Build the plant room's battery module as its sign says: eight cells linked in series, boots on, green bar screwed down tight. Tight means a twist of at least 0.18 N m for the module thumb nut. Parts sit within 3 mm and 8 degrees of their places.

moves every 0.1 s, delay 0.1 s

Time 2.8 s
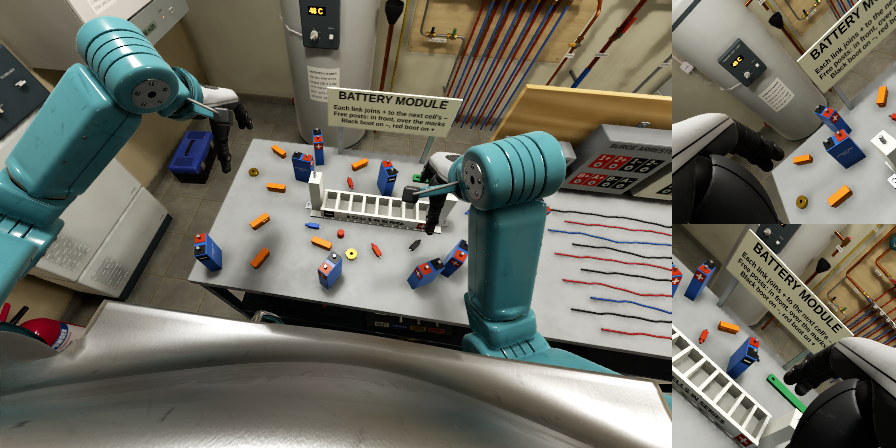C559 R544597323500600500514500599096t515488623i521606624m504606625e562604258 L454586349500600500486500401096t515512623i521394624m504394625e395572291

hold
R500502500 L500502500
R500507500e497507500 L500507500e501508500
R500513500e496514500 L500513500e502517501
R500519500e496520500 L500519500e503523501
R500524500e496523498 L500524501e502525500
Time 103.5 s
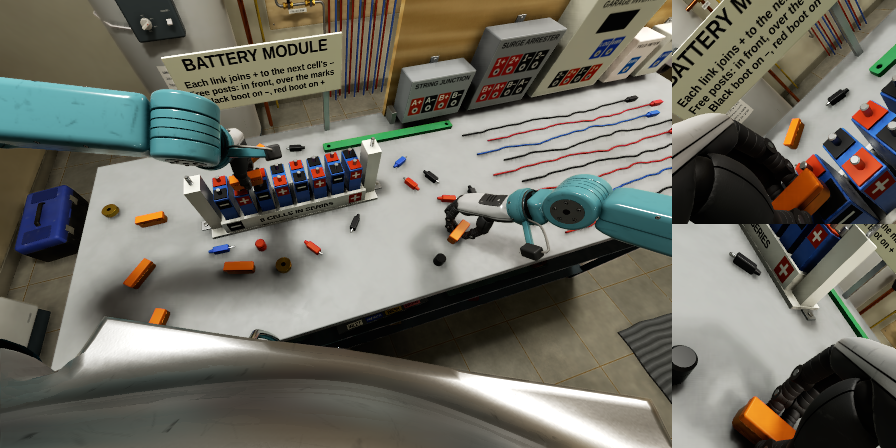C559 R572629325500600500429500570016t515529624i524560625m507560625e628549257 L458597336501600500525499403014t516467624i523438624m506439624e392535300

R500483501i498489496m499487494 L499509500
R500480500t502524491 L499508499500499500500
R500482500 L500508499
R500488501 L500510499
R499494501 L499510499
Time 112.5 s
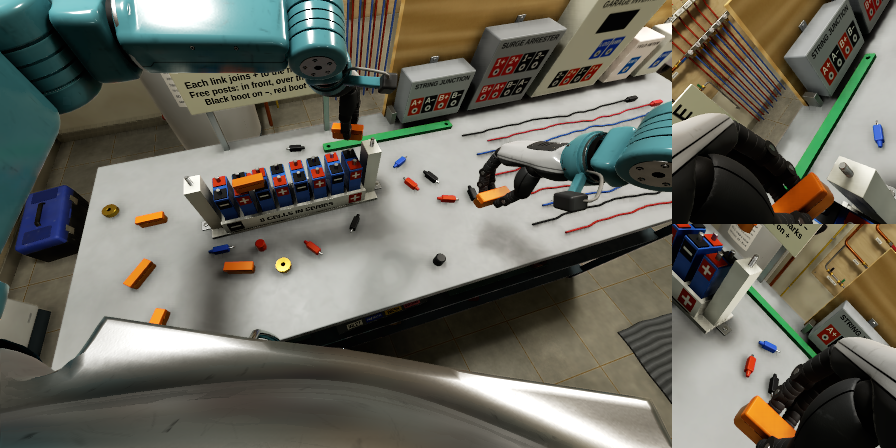C559 R572593323500600499466501594014t515530624i523560625m505559625e633537250 L507583356507600496483497401015t516469624i524440626m507439625e428530317

hold
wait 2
B499500504
B497499515
B495498530
B492497544
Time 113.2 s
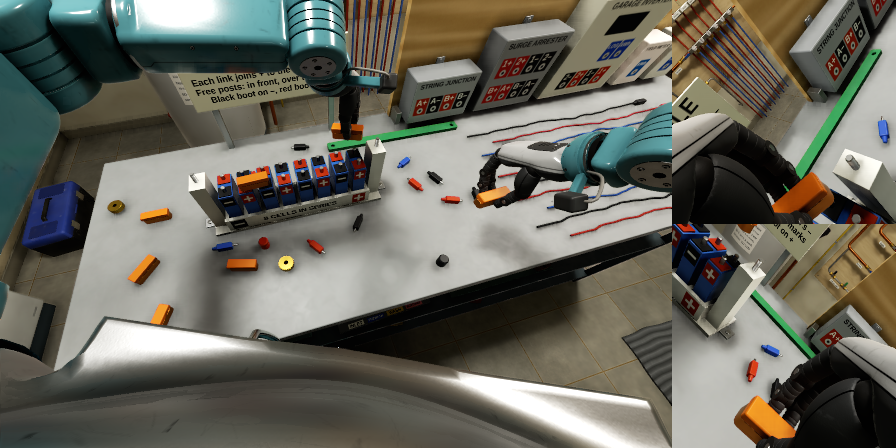C559 R572593323500600499466501594014t515530624i523560625m505559625e632537249 L507583356507600496483497401015t516469624i524439626m507439625e428530317

B489496556
B488496564
B487496568
B487496568
B488496564
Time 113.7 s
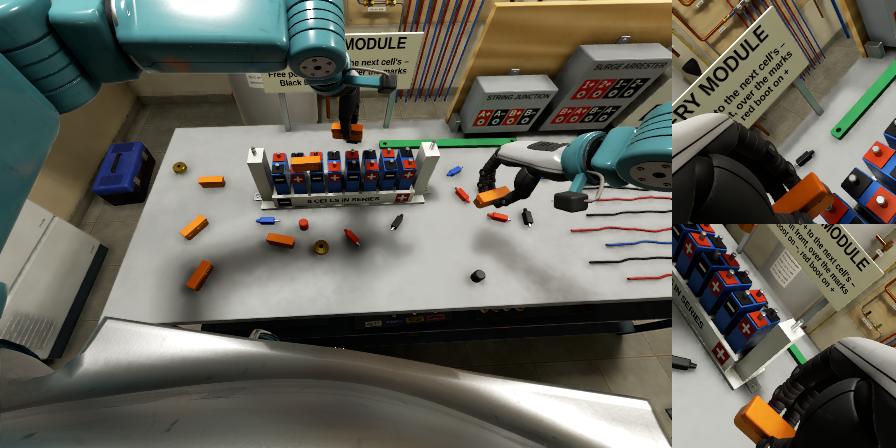C559 R572593323500600499466501594014t515530624i523560625m505559625e633537250 L507583356507600496483497401015t516469624i524439626m507439625e428530317

R500499499 B490496557
B492496546
B494498531
B497499515
hold
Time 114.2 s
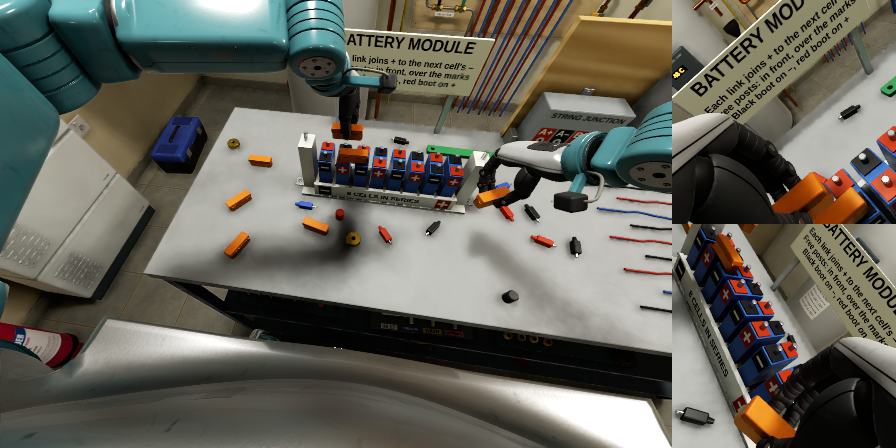C559 R572593323500600499466501594014t515530624i523560625m505559625e633537249 L507583356507600496483497401015t516469624i524440626m507439625e428530318

hold
Rt503524491m500485492
hold
hold
hold
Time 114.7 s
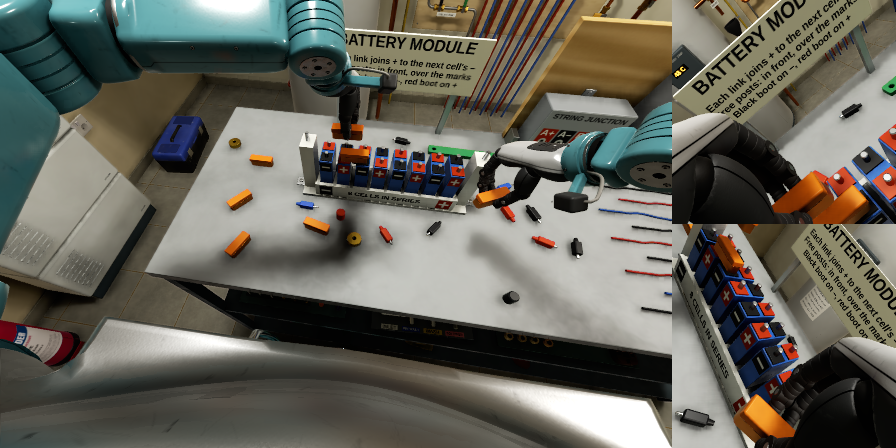C559 R572593323500600499466501594014t516530624i523560625m507559625e633537250 L507583356507600496483497401015t516469624i524440626m507439625e428530317

L502499500
L509501498
L518502497
L532505495501500501500
L544507494
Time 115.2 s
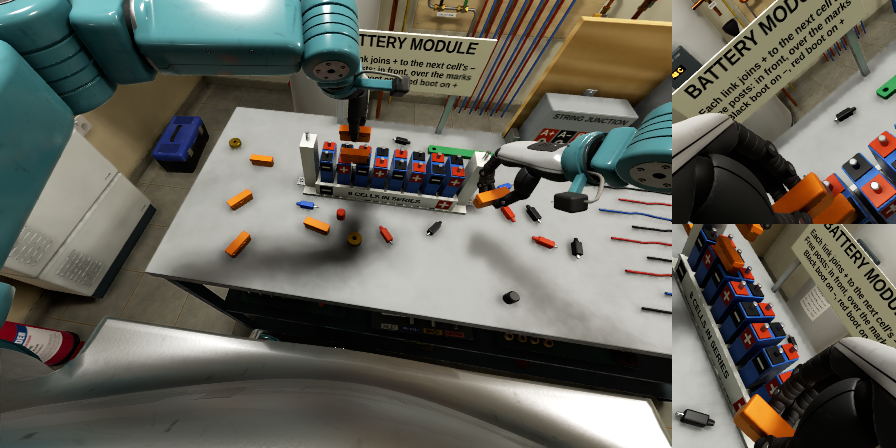C559 R572593323500600499466501594014t516530624i523560625m507559625e633537250 L513584356507600496483497401015t516469624i524440626m507439625e431530318

L546511493501499501500e548506501
L540513494e542506498
Rt500524491m499487493 L525514496e528507498
L511513498e513507499
L502509499
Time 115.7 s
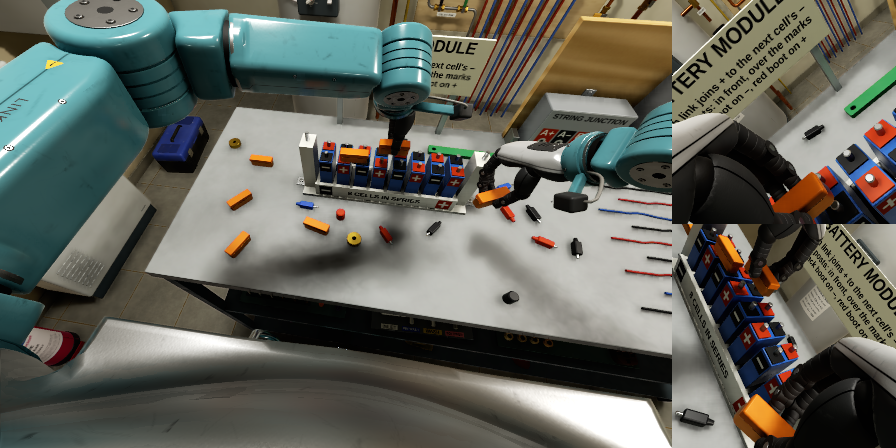C559 R572593323500600499466501594014t516530624i523560625m507559625e632537250 L531591353505600497484497401015t516469624i524439626m507439625e452534318

hold
hold
L500499500
L500500500
L500504500
L499508500501501501500
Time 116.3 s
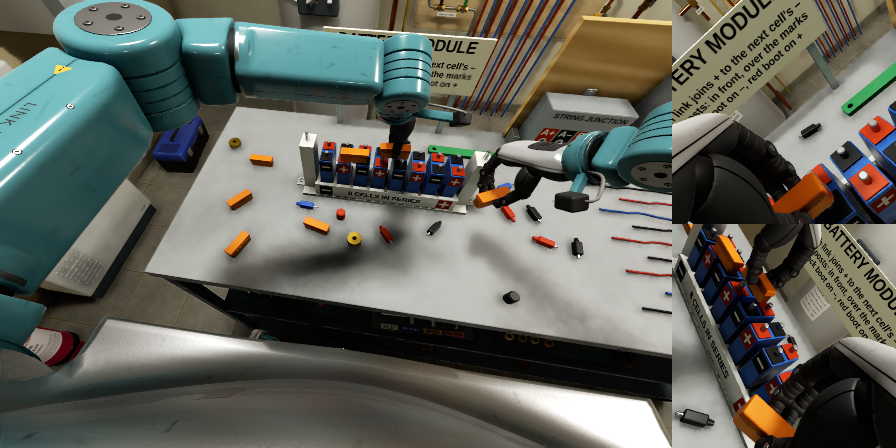C559 R572593323500600499466501594014t516530624i524560625m508559625e633537250 L532593353506600497484498401015t516469624i524439626m507439625e453535318

L499509500
L500508500
L500507500
L500507500
L500508500
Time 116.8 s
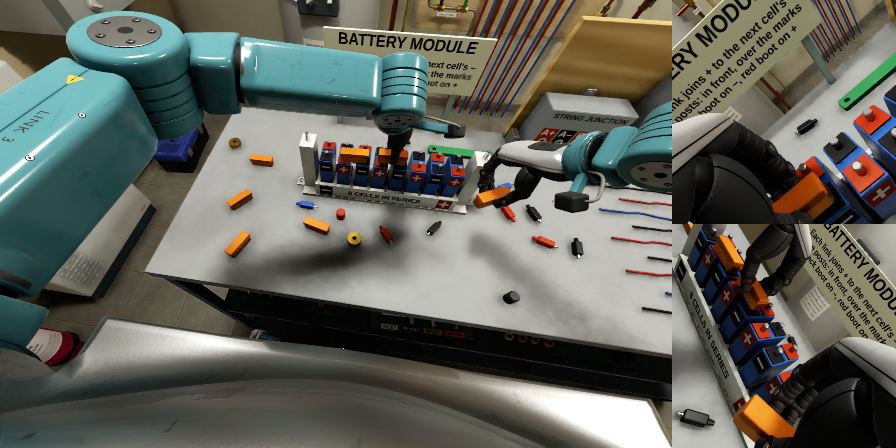C559 R572593323500600499466501594014t516530624i524560625m508559625e633537250 L532597353505600498483498401015t516469624i524439626m507439625e453537318

L500508500
L500508500
L499510500i498513496m499510496
hold
hold
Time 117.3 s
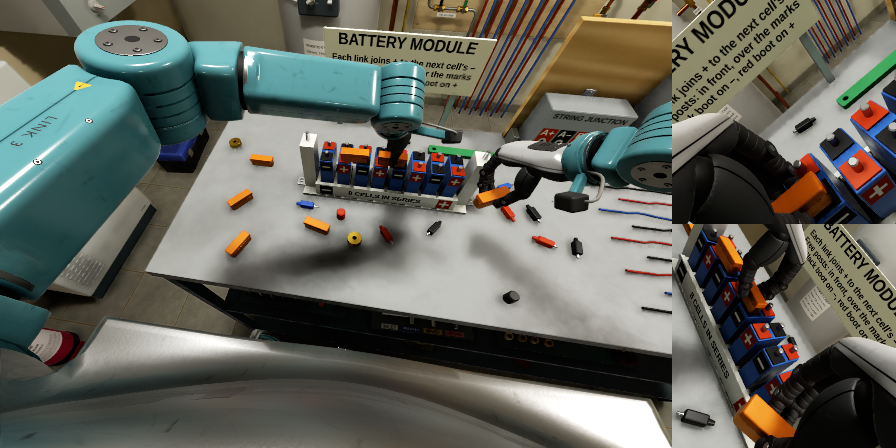C558 R572593323500600500466501594014t516530624i524560625m508559625e633537250 L532599353505600498483499401014t516469624i524440625m507440624e453539318

hold
hold
hold
L500505500t502486496i499506498m499505499
L500501500500500500500t500499500i500501500m500501500
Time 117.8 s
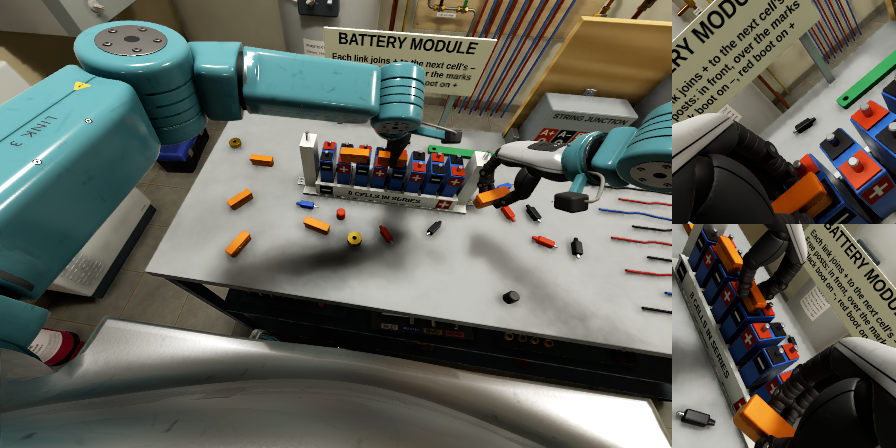C558 R572593323500600499466501594014t516530624i524560625m508559625e633537250 L532599353505600498483499401014t516469624i524441626m507440624e453539318

L500501500t500501500i500499500m500499500
L500501500t500501500i500499500
L500500500t500501500i500498500m500498500
L500497500t500502500i500497500m500497500
L500491500t500504500i500493500m500494500
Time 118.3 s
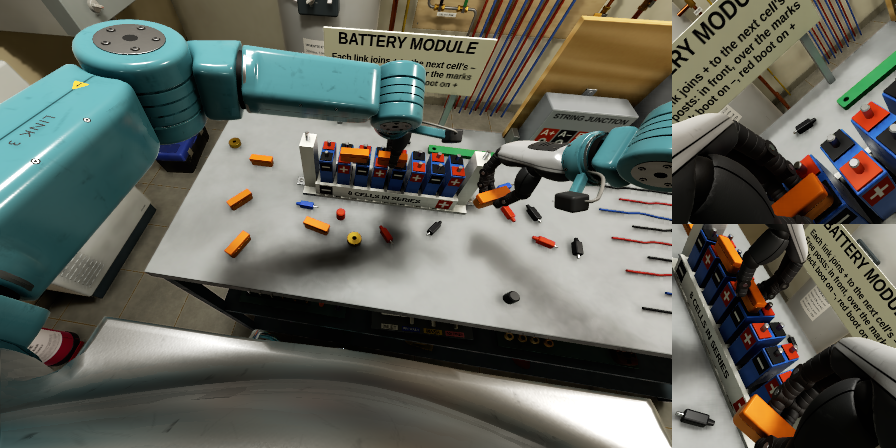C559 R572593323500600499466501594014t516530624i524560625m508559625e633537250 L532599353505600498483499401019t515472624i524438626m506438625e453539318

R499499501 L498483501t500502500i500496500m500497500e499488501
R495499506500503500500 L489475503t500506500i500492500m500493501e490482502
R490499513500506500500 L478471507500500501500t500503500
R482500522500510500500 L461474514t500503500m500495500
R477500529500514499500 L448480519500500501500
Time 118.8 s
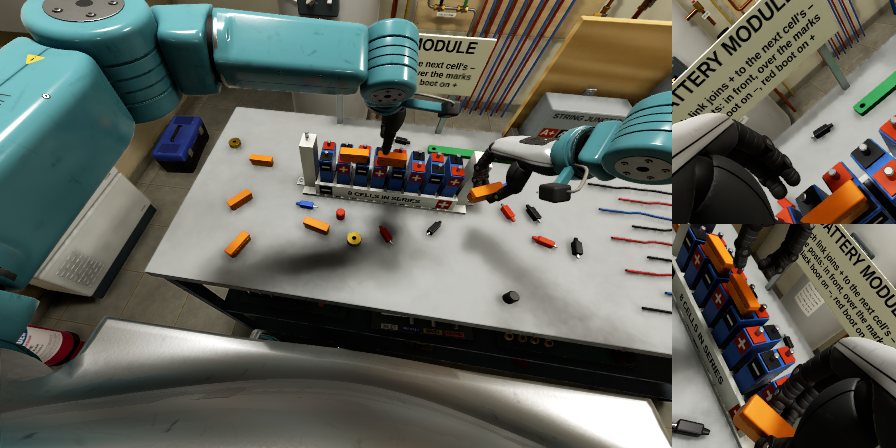C559 R569593327500600499472501596014t516530624i524560625m508559625e631537254 L525588355505600499483499401033t515478624i524429626m507430626e448533319

R474499533500516499500 L441484521500500501500e448489496
R473499534500517500500 L440488521500500501500
R474499533500516500500 L440496521500500501500
R476500531500515500500 L441505521500500501500
R481499524500511500500 L442516520500500502500e460508487
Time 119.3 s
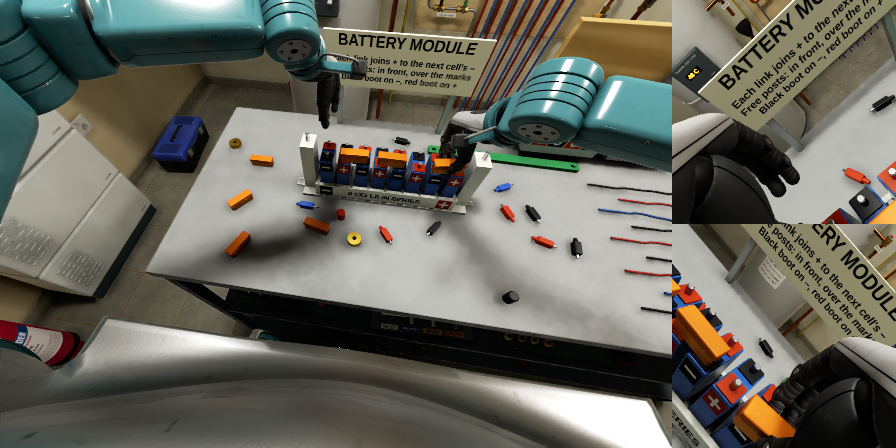C559 R556593344500600498501502600014t516530624i524560625m508559625e618539276 L494582367503600499483500401035t515478624i524428626m507428625e422529316

R487499516500508499500 L445525519e466510487
R494499507 L448531518e471513487
R498499502501501500500 L450536517501499501500e475516487
L451539517e481517489
L454540516500500501500
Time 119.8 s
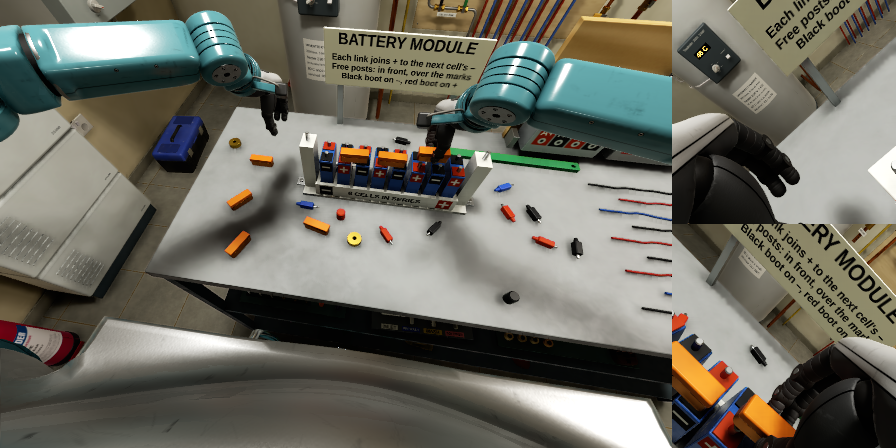C559 R551593350501600499511501599014t516530624i524560625m508559625e609540284 L466598377501600500484500401035t515478624i524428626m507428625e405535309

L462540513500500501500
L473540509501500501500
L485532505
L494523502
L499512501
